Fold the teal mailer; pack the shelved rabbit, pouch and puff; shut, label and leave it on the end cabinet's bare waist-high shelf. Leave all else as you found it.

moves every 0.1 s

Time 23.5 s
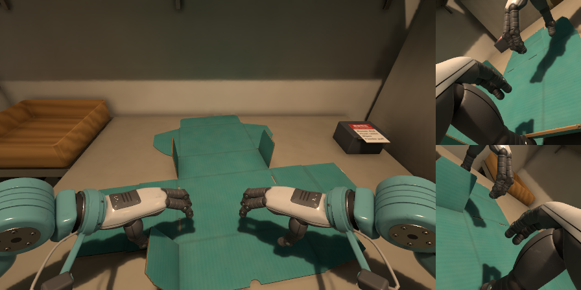C536 R523591309473594519424467555072t515503625i521591625m504591625e608594259 L479591308527594519425533443073t515497624i521409625m504409625e395594258 E500536

R476515507499518499500 L525515508499482502500
R480519505497518497500 L521519504497482503500
R485521502496517496500 L515521500496483504500
R489522502496515496500 L510523500496485504500
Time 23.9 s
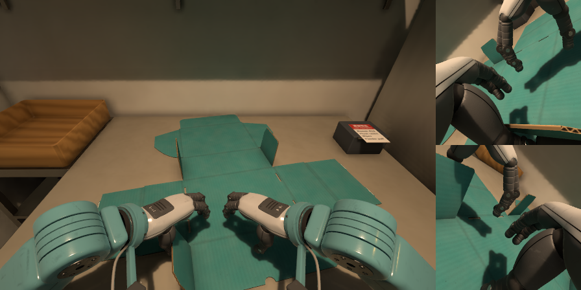C536 R515598311480596521437471572073t515503625i521591625m504591625e594602263 L487598310520596521439529426073t515497624i521409625m504409625e409602261 E500536

R492521503496512496500 L508522502496488504500
R496514502497507497500 L505515502497493503500
hold
Lt501500500
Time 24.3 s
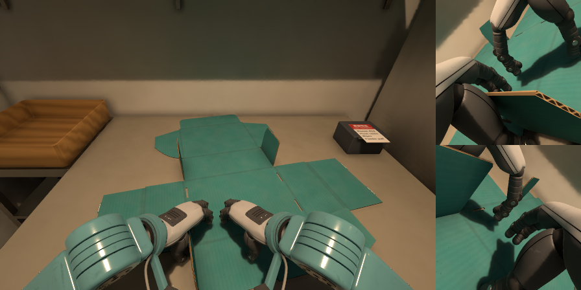C536 R512605311488597519448477582073t515503625i521591625m504591625e588605263 L490605311512597519449522417073t515497624i521409625m504409625e415605261 E500536

hold
hold
R505490500499496500500 L495490500499504500500
R511478499499492500500 L489478499499509500500
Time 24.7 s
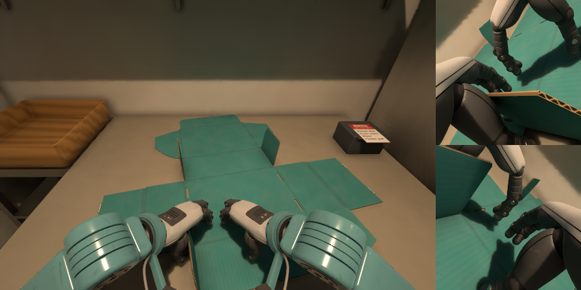C536 R513603311487598518446478581073t515503625i521591625m504591625e589604264 L489604311513598518447522418073t515497624i521409625m504409625e414605262 E500536

R518466498500487500500 L482465498500513500500t500499500
R524459496500483500500 L476459496500517500500
R529458496501481501500 L471459495501519499500
R533463497502481502500 L467464496502519498500e469478498
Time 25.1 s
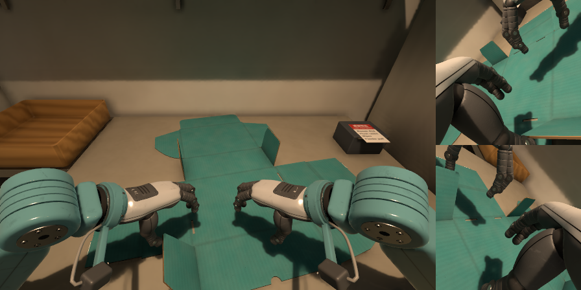C536 R523588310483597516429477567073t515503625i521591625m504591625e599594269 L480588309517597515430523432072t515497624i521409625m504409625e404595267 E500536

R538474502501483502500 L462474501501517498500t499500500e470483489
R544485508501485502500 L457484508501515498500e471486483
R548494514500486501500e526490480 L451494515500513499500e473488480
R551500518500487500500e519492483 L448500518500512500500e479490483
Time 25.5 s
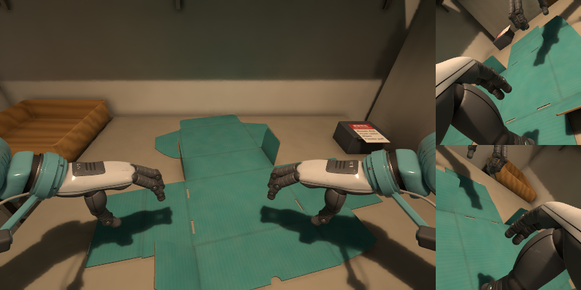C536 R540580313477597513416474548073t515503625i521591625m504591625e612587262 L462580312523597513417526451073t515497624i521409625m504409625e391589261 E500536

R552503521500488500500 L447503520500512500500e485490489
R552505522500489500500 L448505521500511500500e489490495
R549510524499492499500 L452510523500509501500e494491500
R544515527500495499500 L456515526500506501500e498493505
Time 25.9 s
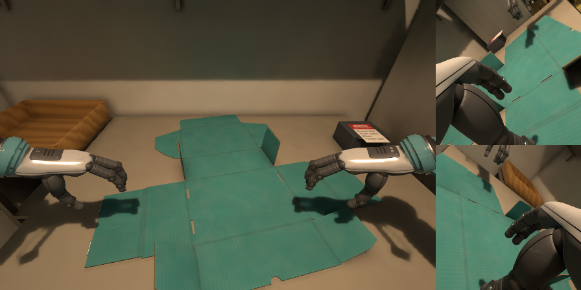C536 R562582322475596509410473535073t515503625i521591625m504591625e617584259 L440582321525596509410526464073t515497624i521409625m504409625e387585258 E500536

R540521531500497499500 L459521530
R538525533 L462525533
R537527534 L463527534
R535526533 L464526532
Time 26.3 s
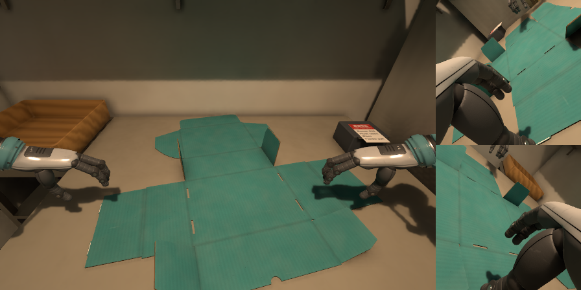C536 R579592335475596508409473532073t515503625i521591625m504591625e616582264 L423592334526596508410527466073t515497624i521409625m504409625e388583262 E500536

R529522527 L470521526
R521516520 L479515520
R511508510 L489508511
hold
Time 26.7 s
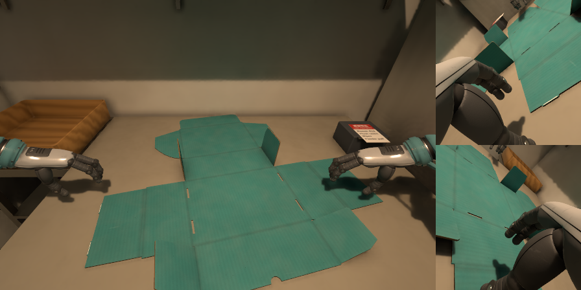C536 R588598344475596508409474532073t515503625i521591625m504591625e613579270 L414598342525596508410526466073t515497624i521409625m504409625e390580268 E500536

R500500500
hold
R500501501 L503501499
R500502504500497500500 L515502492500498500500
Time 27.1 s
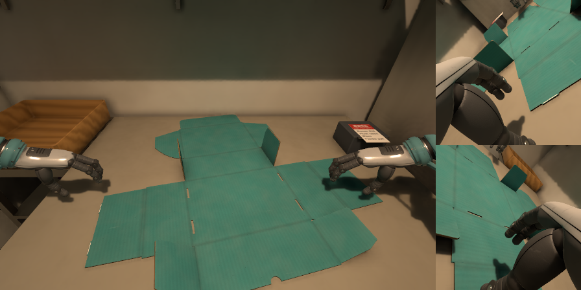C536 R588598344475597508409474532073t515503625i521591625m504591625e613579270 L413599342525597508410526466073t515497624i521409625m504409625e390580268 E500536

R499503507500494500500 L530502483500495500500
R497504510500491500500 L541503476500493500500
R497505511500490500500 L547504473500493500500
R497505512500489500500 L549504472500493499500
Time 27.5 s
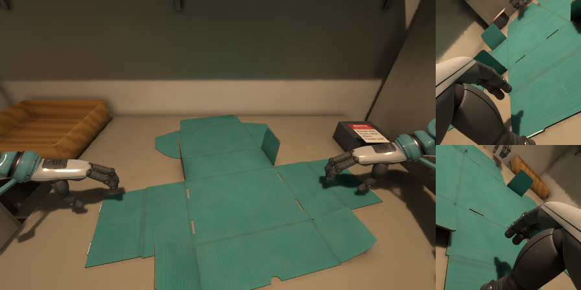C536 R587600348474596505406474521073t515503625i521591625m504591625e608575277 L429600333523597510413525458073t515497624i521409625m504409625e389588257 E500536

R497506511500490500500 L549503472500493499500
R498507507501493499500 L549503472500493499500
R499509503 L546504473500493499500
R500510501 L533508481500495499500
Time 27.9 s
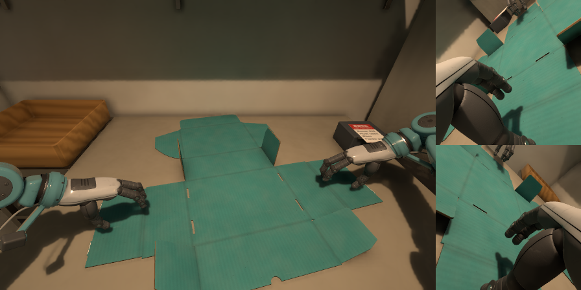C536 R587603351474597503404474511073t515503625i521591625m504591625e603569284 L450602322522597513418526449073t515497624i521409625m504409625e391595249 E500536

R500510501500500500500 L518512490
R500508501 L506514497499499500500
R499506500 L501512500500500500500
R497505497499501500500 L496507502500501500500
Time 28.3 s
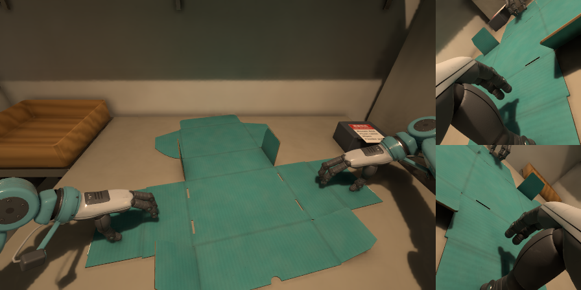C536 R587606351474597503404474511073t515503625i521591625m504591625e603570285 L454606319522597514419526447073t515497624i521409625m504409625e393598247 E500536

R494505493499503500500 L491505505500503500500
R490505488500505501500 L485505510500505500500t500502500
R486505484500506501500 L480504513500506500500t496503500
R484505482499506501500t505502500 L478504514500506500500t495505500
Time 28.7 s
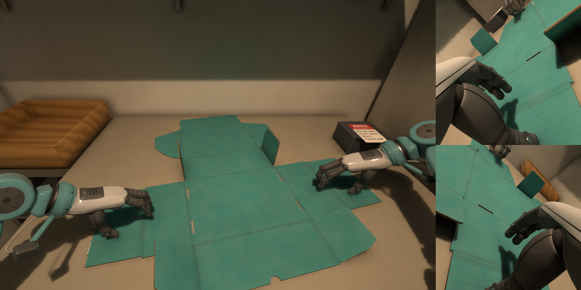C536 R583606347476597505404476516074t511502624i521591625m504591625e607578277 L449606322522597511416525452068t520493625i521409625m504409625e391596249 E500536

R483505482499506502500t506502500 L478504515501506500500t494506500
R483505481499507502500t507502500 L478504515501507500500t493508499
R482504481499507502500t508502501 L478504515501507500500t492509499
R481504482499507502500 L478504514501507500500t491509499
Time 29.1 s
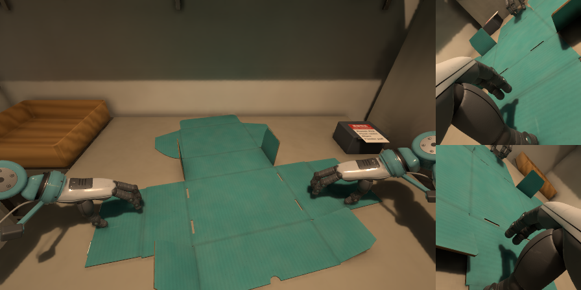C536 R576606340477597507406476525073t513503624i521591625m504591625e610586267 L441606328523597510412525459069t518494625i521409625m504409625e390592253 E500536

R481504483499506502500t506501501 L480504514500507500500t491509499
R485504485499505502500 L484504512500506500500
R489503489499504502500 L488503509501504499500t493508498
R494497494 L492498505
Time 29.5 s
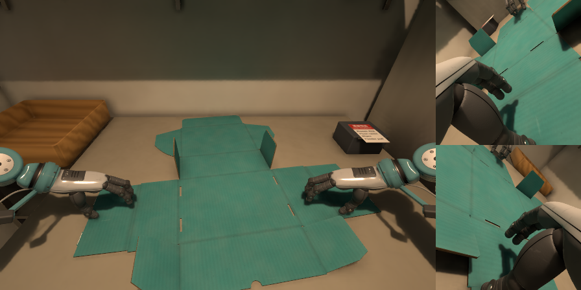C536 R571606335477597509408475531071t515505624i521591625m504591625e612589260 L435606332524597508410525465072t515496625i521409625m504409625e390590258 E500536

R497490497t504498500 L496491502
R498482496t500499500 L500483497t500502500
R497481491t497499500 L504480490t504496501
R492487478t496499500 L509486478t505495501
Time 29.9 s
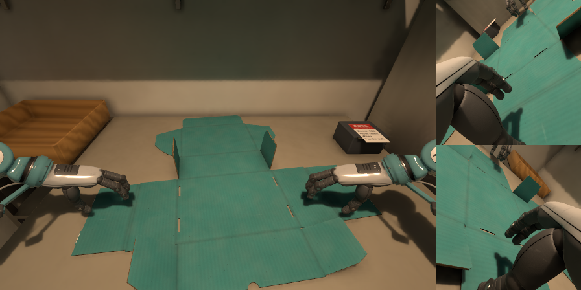C536 R569600332476597508409474532073t518503625i521591625m504591625e614588259 L435600330525597508409526467078t511502623i521409625m504409625e389588258 E500536

R487494465 L513494466t504495501e493507476
R484498457 L515499458
R484499457 L516499457
R485500463 L515499463
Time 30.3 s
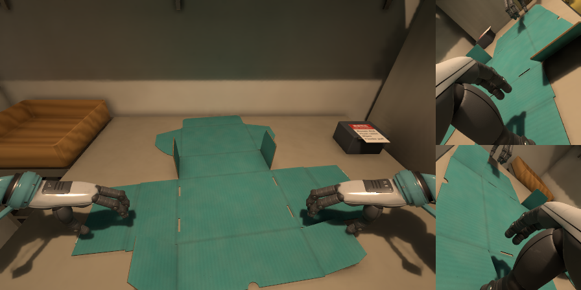C536 R564599317476597509409474532073t515502625i521591625m504591625e618590247 L440599317525597509409526467073t514497624i521409625m504409625e385591246 E500536

R488500470 L512500470
R493500483 L507500483
R498500494 L502500494
hold
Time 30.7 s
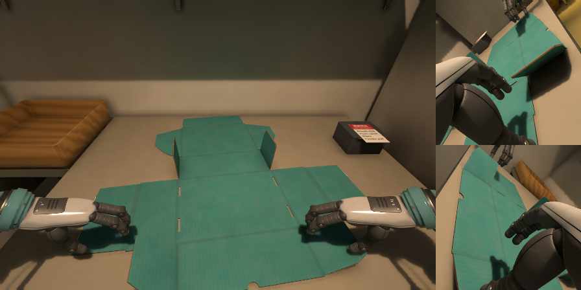C536 R560598307476597509409474532073t515502625i521591625m504591625e619591241 L444598306525597509409526467073t514497624i521409625m504409625e384591240 E500536

hold
R507495506500492500500 L507493496500497500500
R514491513500486500500 L515485491500493500500
R522493519500489500500 L522481489500491500500
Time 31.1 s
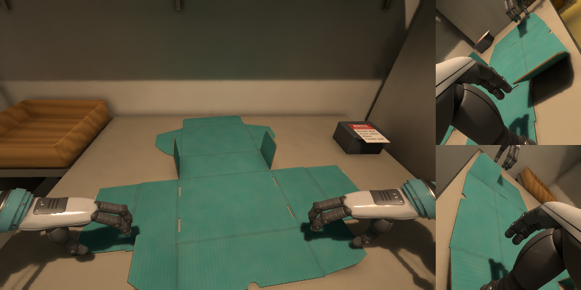C536 R563596309475597506406474523073t515502625i521591625m504591625e620589245 L447595304524597510411526462073t515497624i521409625m504409625e384591239 E500536

R525500520 L525482489499491500500
R521511515 L526488492500494500500
R514521508 L526495495
R503525502 L526499497
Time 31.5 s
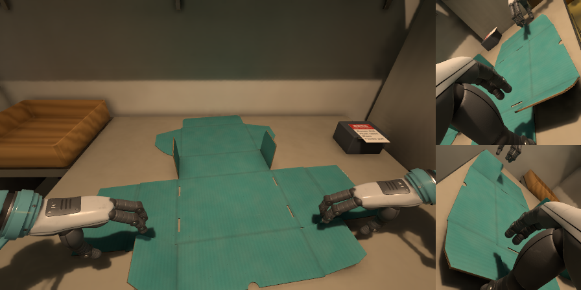C536 R571600316474597505405474519073t515502625i521591625m504591625e619588249 L458590301523597512415526454073t515497624i521409625m504409625e385591244 E500536

R494523499 L525501498e514509516
R487515498 L519505499
R484506498 L513510499
R486499498t500501500 L506515499
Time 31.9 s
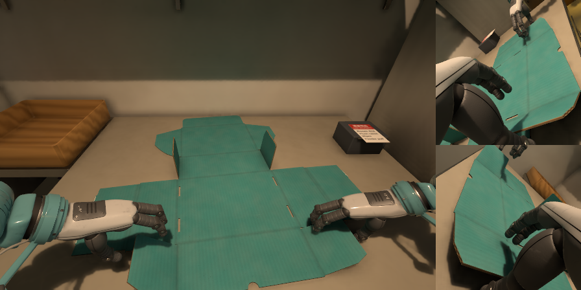C536 R567607315475597505405475520074t515502624i521591625m504591625e617591247 L466592300523597512415526455073t515497624i521409625m504409625e390594249 E500536

R488496498 L503517499
R490490499 L505513500
R491485499 L509509500
R492485499t500501500 L511505501
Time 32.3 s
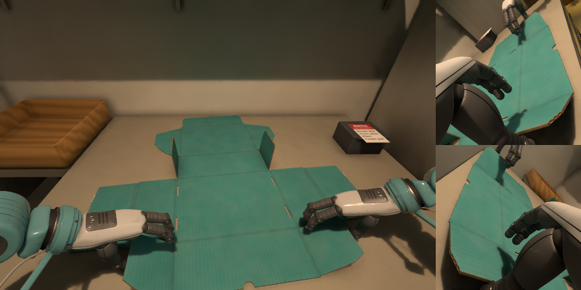C536 R563603314475597505405475520073t515502624i521591625m504591625e617591249 L469598300523597512415526455073t515497624i521409625m504409625e391597246 E500536

R493486499 L510503502
R496491499 Lt501500500
Rt500501500 L502501500
R500500500
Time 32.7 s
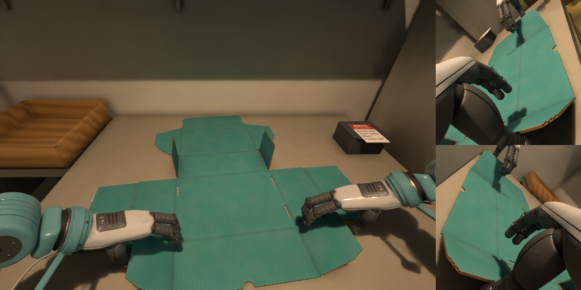C536 R561599314475597505405474520073t515503624i521591625m504591625e617590250 L471599301523597512415526455073t515497624i521409625m504409625e393598248 E500536

hold
R499499500 L501499501
R492495499 L507494503
R484490497500501501500 L514489505
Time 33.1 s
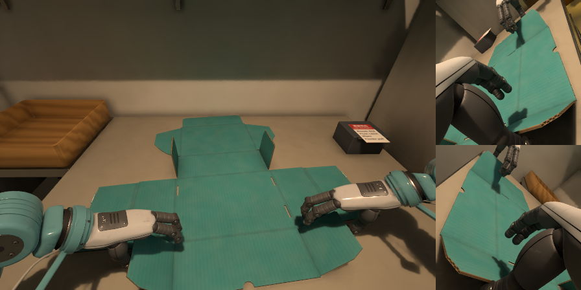C536 R560599314475597505405474520073t515503624i521591625m504591625e617590251 L472598301523597512415526455073t515497624i521409625m504409625e394598249 E500536

R477486497500502502500 L520486506501499498500
R473483497501503503500 L524484506501497496500
R470485498501507504500t501502500 L527486508502493496500
R470489499502512505500 L529490512503488496500
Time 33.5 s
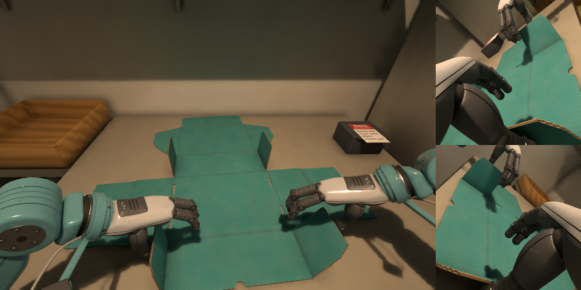C536 R549592313472596507408471525074t515502624i521591625m504591625e614591254 L482592304526595514418530451074t515498624i521409625m504409625e403600259 E500536

R472494499502515504500 L528496512502485497500
R474499500501516503500t501502500 L526500511501485498500t501498500
R475504501500516502500 L524504507501484499500
R476508501500516500500 L522508503500484500500t501497500
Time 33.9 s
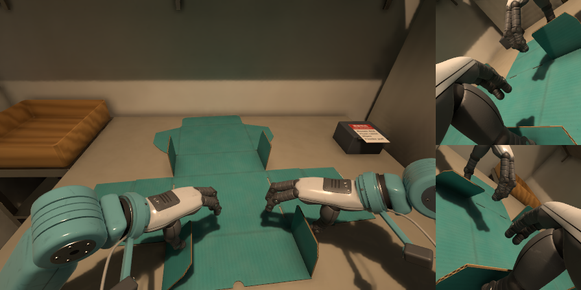C536 R537591313471594515417467545072t515503624i521591625m504591625e610595254 L494591309525594522432533435074t515498624i521409625m504409625e416604264 E500536

R478512501499516499500 L519512501499484501500
R480515501499516498500 L516515502498484502500
R483519502498516497500 L514518503497485503500
R486521503497515496500 L512520505496486503500e520505500
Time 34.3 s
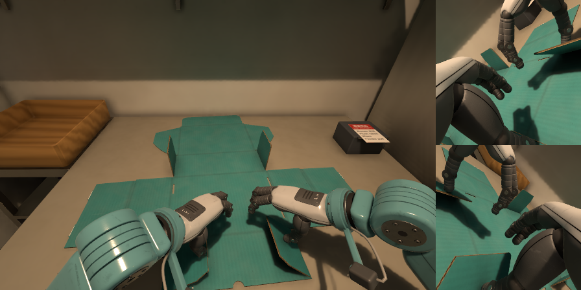C536 R530596314477595519427470561072t515504624i521591625m504591625e603601254 L500596310518595524446530421072t515496624i521409625m504409625e429608264 E500536

R489521503496513496500t501500500 L509521505495488503500e511500504
R493518502496510497500t501499501 L505517504496491503500e502495509
R500505501497503498500 L498501501497498502500e492489514
R506490500499496499500 L490485498498506501500t500500501
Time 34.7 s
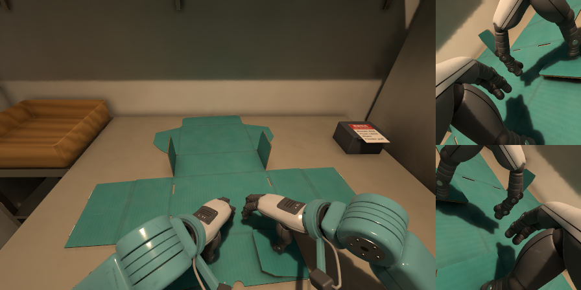C536 R526604315485597516436477574072t516503625i521591625m504591625e597604256 L502603311510598519457522412071t516495624i521409625m504409625e431606268 E500536

R513475501500491499500 L482468496500513500500
R518466500500487499500e516480518 L476459494500517500500t500501500
R523464500500484500500t499500499e518478515 L473458495501519499500t500501500
R525467500500484501500 L470463497502519498500
